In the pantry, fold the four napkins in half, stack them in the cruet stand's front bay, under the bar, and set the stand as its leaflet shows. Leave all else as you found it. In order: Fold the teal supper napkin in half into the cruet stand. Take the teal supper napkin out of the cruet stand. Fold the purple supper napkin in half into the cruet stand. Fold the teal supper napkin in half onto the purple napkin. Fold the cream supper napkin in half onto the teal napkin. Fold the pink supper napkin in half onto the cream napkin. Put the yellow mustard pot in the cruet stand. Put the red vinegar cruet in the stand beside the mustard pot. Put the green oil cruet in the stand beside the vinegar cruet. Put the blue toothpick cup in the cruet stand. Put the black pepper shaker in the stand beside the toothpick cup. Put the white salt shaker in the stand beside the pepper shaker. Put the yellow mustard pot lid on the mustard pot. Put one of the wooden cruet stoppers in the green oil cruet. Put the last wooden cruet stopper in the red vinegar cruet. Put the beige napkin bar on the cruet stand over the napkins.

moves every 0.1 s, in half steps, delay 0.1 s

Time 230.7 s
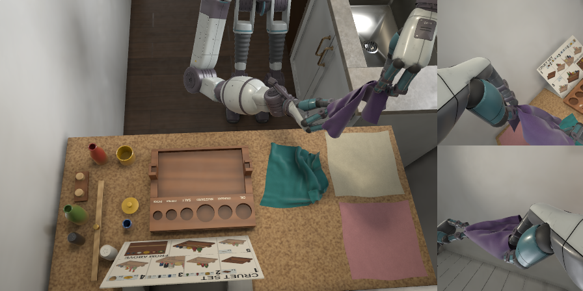C566 R590714370578437498485485402000t519546654i530560654m506561653e489817464 L598664356495598481526520595000t522457653i531440654m506442653e688663457

R483464498475486523500 L500492498
R483466498475486525500 L498492500
R481464499476486527500e458450455 L498490500
R479464499476486527500e451442453 L498490499500502500500
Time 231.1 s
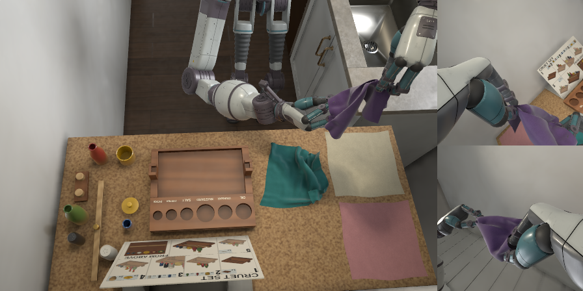C566 R588708371586453517500466406000t519546654i530560654m506561653e484810456 L598662355495598481526520595000t522457653i531440654m506442653e687663457

R477462500476486529500e447436454 L498492499498502500500
R475462500479488530500 L498492499498502500500
R475462498481490532500 L498492500498502500500
R473462499481492532500 L496492501
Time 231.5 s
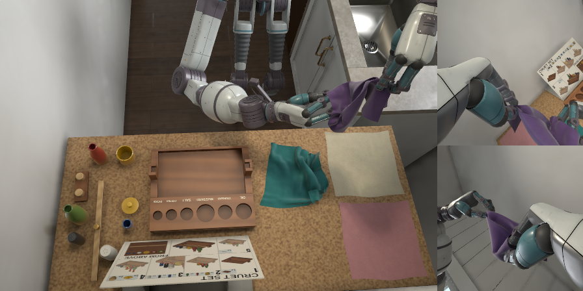C566 R583701371592475531517454413000t519546653i530560654m506561653e473796447 L597660355495598480527520594000t522457653i531440654m506442653e687662457

R473462499482494534500 L494494500498504500500
R475460498482496535500 L494494500
R474460496482498535500 L496494499499504502500
R474460496484498535500 L496494499
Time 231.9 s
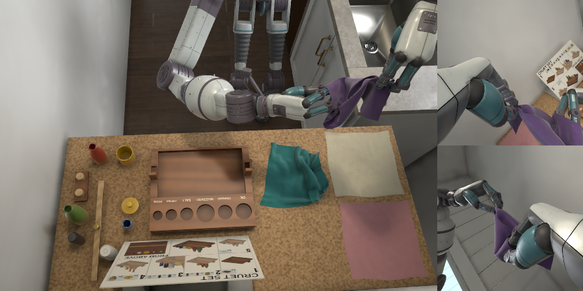C566 R577694371593501537532449420000t518546653i530560654m506561654e462777439 L596659355494598479529521593000t522457653i531440654m506442653e686662456

R474460494486500534500 L498496499498502500500
R474460494487504536500e448394482 L496496501498502500500
R472462495488508536500 L496496501498504500500
R470460495488510536500 L496496501498504500500
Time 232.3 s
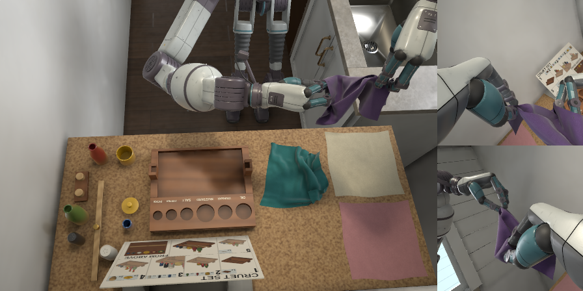C566 R571687369590528534544451424000t518546653i530560654m506562654e452756435 L595658355493597478531523592000t522457653i531440654m506442653e686663456

R472462495490510535500 L496496501498502500500
R473462492490512534500 L496498499498502500500
R473464490490514534500 L496498499498504500500
R471462491490516534500 L496498499498504500500
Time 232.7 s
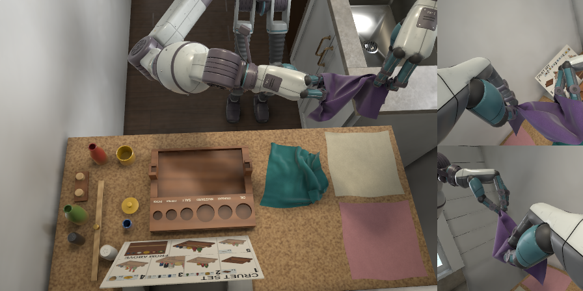C566 R564680368583550525549458424000t518546653i530560654m506562654e446738434 L594657355492597477533524591000t522457653i531440654m506442653e686663456

R471462491492516533500 L496496501
R473464490493518531500 L494498501499502502500
R475464492493522529500 L494498501497504503500
R475466492495524528500 L496500499
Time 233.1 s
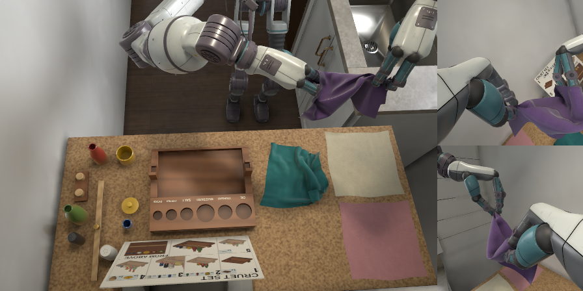C566 R558673365572569513548465420000t518546653i530560654m506562654e443721435 L593657355491597476535526590000t522457653i531440654m506442653e687664456

R475466492494526526500e487424514 L498500499498502500500
R477468489496526524500 L496500499498504500500
R475468490495526522500 L494500500
R479470489495528522500 L494500500498504500500e501496504
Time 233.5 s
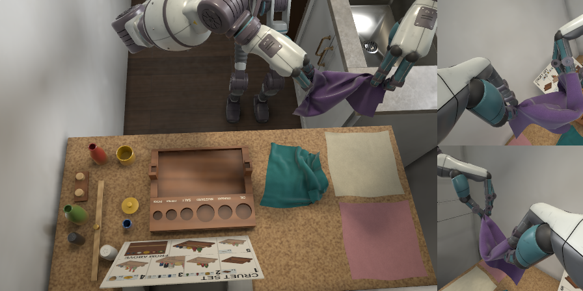C566 R552667363560580499539470413000t519546653i530560654m506562654e442707437 L592657355490596475537527589000t522457653i531440654m506442653e687664455

R479472489495528520500 L496500499e501496504
R481474490496530517500 L498498500498502500500
R483476492498530515500 L496498501498502500500
R486480493497526513500 L496500501498504500500
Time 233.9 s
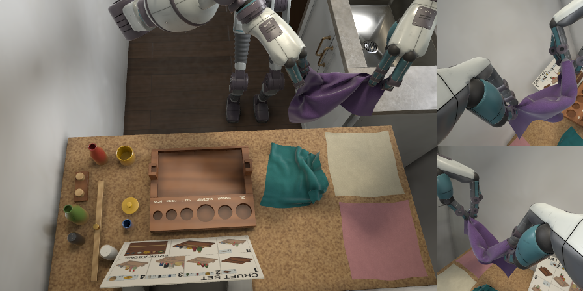C566 R546661360547587486523473407000t519546653i530560654m506562654e442696439 L591657354489596474538529588000t522457653i531440654m506442653e687664456

R490486494497520511500
R493492496498514507500 L498502499
R495494497499510504500
hold
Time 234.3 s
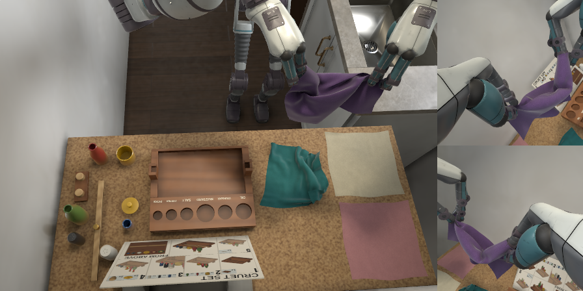C566 R544658358540589479512472405000t519546653i530560654m506562654e444691439 L590657355488596473539529587000t522457653i531440654m506442653e687664455

hold
hold
hold
hold
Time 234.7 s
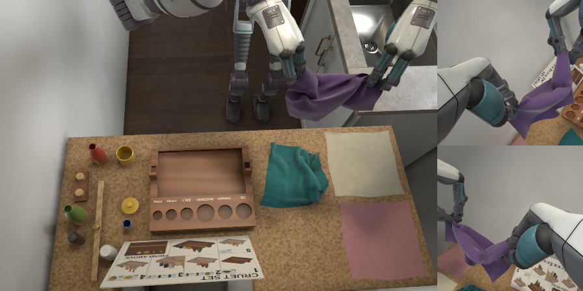C566 R543658358539590479511472405000t519546653i530560654m506562654e444691439 L590657354488596473539529587000t522457653i531440654m506442653e687664455

hold
hold
hold
hold
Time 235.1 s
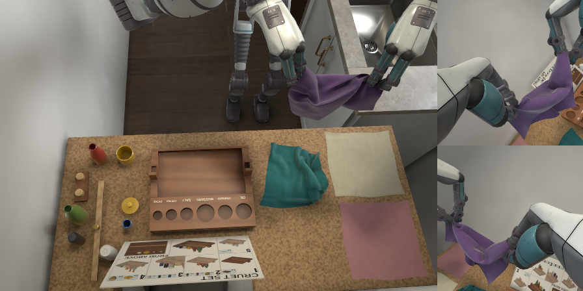C566 R543658358539590479511472405000t519546653i530560654m506562654e444691439 L590657354488596473539529587000t522457653i531440654m506442653e687664455

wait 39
Lm501502499
Lt501493498i499503499m500496501
Lt500504499i499487501m500485501
Lt500514500i499474501m500470503
Lt500517501i500473500m500477501
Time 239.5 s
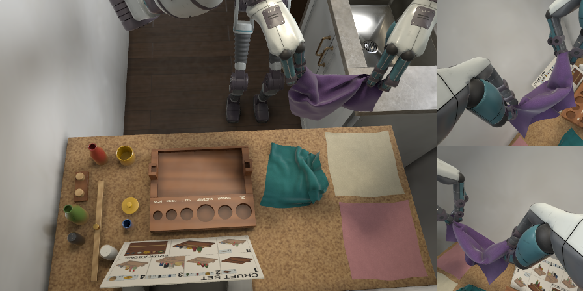C566 R543658358539590479511472405000t519546653i530560654m506562654e444691439 L590657354488596473539529587004t522458652i530434655m506433654e687664455

Lm500484500
hold
hold
hold
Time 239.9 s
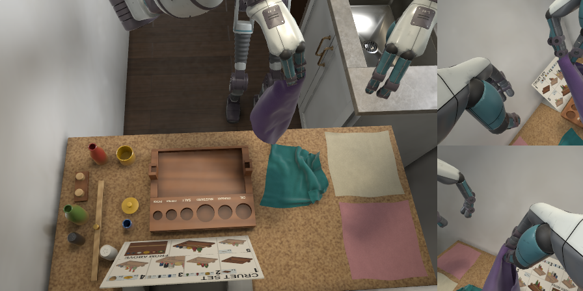C566 R543658358539590479511472405000t519546653i530560654m506562654e444691439 L590657354488596473539529587042t522473653i530411655m506411655e687664455

hold
hold
Lt500499500
hold
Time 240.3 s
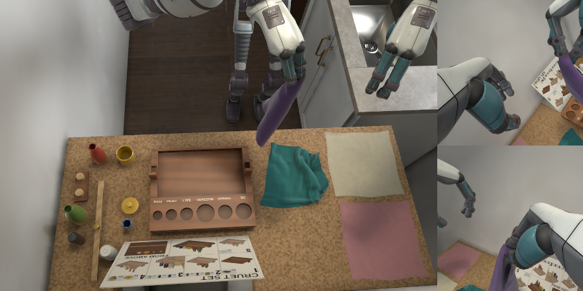C566 R543658358539590479511472405000t519546653i530560654m506562654e444691439 L590657354488596473539529587043t521474653i530410655m506411655e687664455

L506498499500500502500
L514496499
L523502500504500507500
L528514503508500515500
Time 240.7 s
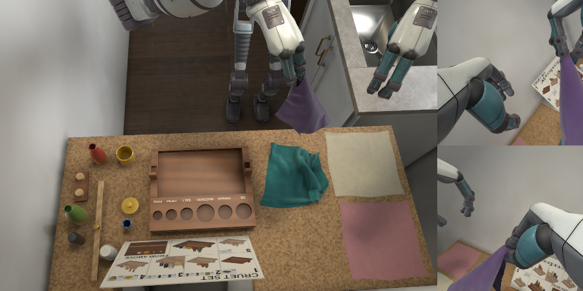C566 R543658358539590479511472405000t519546653i530560654m506562654e444691439 L592656354487596474539529587042t522473653i530410655m506411655e689666456

R502500500 L530528503510500522500
L528536505513500528500
L522544507514500531500e545548513
L517544508513500534500
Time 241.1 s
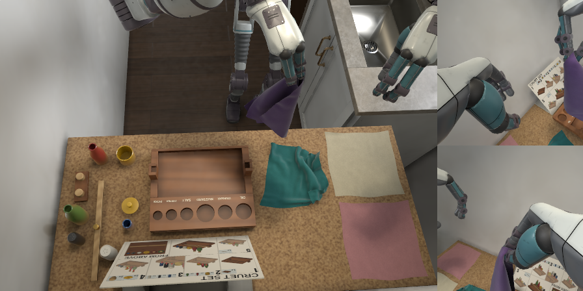C566 R543658358539590479511472405000t519546653i530560654m506562654e444691439 L597662356471594481534528590042t522473653i530410655m506411655e697675458

L513544511511500534500
L507548513509498535500
L505550513506492533500
L503550514508488533500
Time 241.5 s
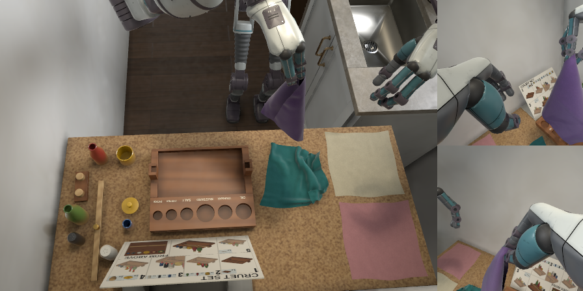C566 R543658358539590479511472405000t519546653i530560654m506562654e444691439 L598672358450585487526530592042t522473653i530410655m506411655e707687462

L502546516508486531500e539540531
L500546516507484529500e536530534
L498544515507480527500
L496542516509478527500
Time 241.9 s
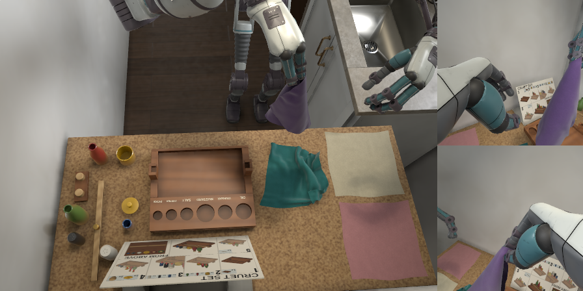C566 R543658358539590479511472405000t519546653i530560654m506562654e444691439 L598681361434573484508528596042t522473653i530410655m506411655e714694469

L494540516510478524500
L491540515510476522500
L489536515509476520500
L487536516509474520500
